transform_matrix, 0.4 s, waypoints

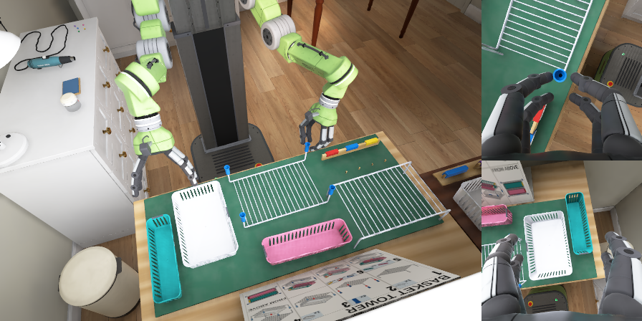R 613 -263 256, 52 -6 -85, -12 -99 0, 126, tips 18 -74 147, 18 74 147, -18 74 147, -18 -74 147. L 497 214 88, 19 -33 -92, -94 -34 -7, 25, tips 19 20 147, 18 -21 146, -18 -20 146, -18 20 147. Base. Camera 1053 -143 870, -58 11 -80, 28 96 -8
right matrix: 0.842 -0.124 0.525 0.613 -0.107 -0.992 -0.063 -0.263 0.529 -0.003 -0.849 0.256; gripper: 0.126; thumb: 0.018 -0.074 0.147; index: 0.018 0.074 0.147; middle: -0.018 0.074 0.147; ring: -0.018 -0.074 0.147
left matrix: 0.289 -0.938 0.191 0.497 -0.881 -0.339 -0.332 0.214 0.376 -0.072 -0.924 0.088; gripper: 0.025; thumb: 0.019 0.020 0.147; index: 0.018 -0.021 0.146; middle: -0.018 -0.020 0.146; ring: -0.018 0.020 0.147
base: 0.000 0.000 0.000

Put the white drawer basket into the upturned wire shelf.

right matrix: 0.850 -0.113 0.515 0.615 -0.090 -0.994 -0.069 -0.248 0.520 0.012 -0.854 0.239; gripper: 0.102; thumb: 0.018 -0.059 0.147; index: 0.018 0.057 0.147; middle: -0.018 0.057 0.147; ring: -0.018 -0.057 0.147
left matrix: 0.289 -0.938 0.192 0.519 -0.881 -0.339 -0.331 0.272 0.376 -0.073 -0.924 0.126; thumb: 0.019 0.021 0.146
